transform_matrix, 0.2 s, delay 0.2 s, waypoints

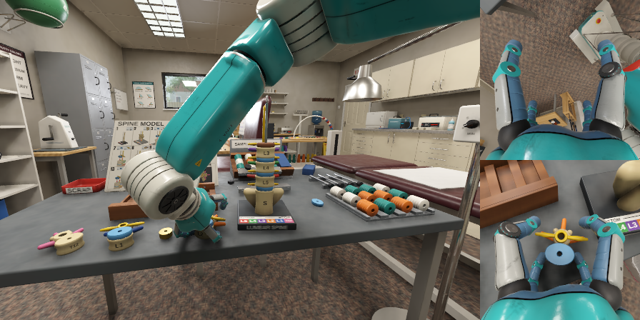R 542 -145 32, 61 -45 -65, -79 -28 -54, 73, tips 0 -45 123, 45 0 123, 0 41 122, -42 0 122. L 361 259 308, 0 0 -100, 0 -100 0, 126, tips 0 73 123, 73 0 123, 0 -73 123, -73 0 123. Base. Head -27 11. Camera 161 -42 248, 88 -44 -19, -45 -89 0
right matrix: -0.064 -0.792 0.608 0.542 -0.845 -0.280 -0.455 -0.145 0.531 -0.543 -0.651 0.032; gripper: 0.073; thumb: 0.000 -0.045 0.123; index: 0.045 0.000 0.123; middle: 0.000 0.041 0.122; ring: -0.042 0.000 0.122
left matrix: 1.000 0.000 -0.002 0.361 0.000 -1.000 0.000 0.259 -0.002 0.000 -1.000 0.308; gripper: 0.126; thumb: 0.000 0.073 0.123; index: 0.073 0.000 0.123; middle: 0.000 -0.073 0.123; ring: -0.073 0.000 0.123
base: 0.000 0.000 0.000
head: -0.466 0.193

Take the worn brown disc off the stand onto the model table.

right matrix: -0.049 -0.791 0.610 0.542 -0.843 -0.295 -0.450 -0.145 0.536 -0.537 -0.652 0.062; gripper: 0.083; thumb: 0.000 -0.046 0.123; middle: 0.000 0.050 0.123; ring: -0.048 0.000 0.123
left matrix: 1.000 0.000 -0.001 0.361 0.000 -1.000 0.000 0.258 -0.001 0.000 -1.000 0.308
base: 0.001 0.000 0.000
head: -0.465 0.209
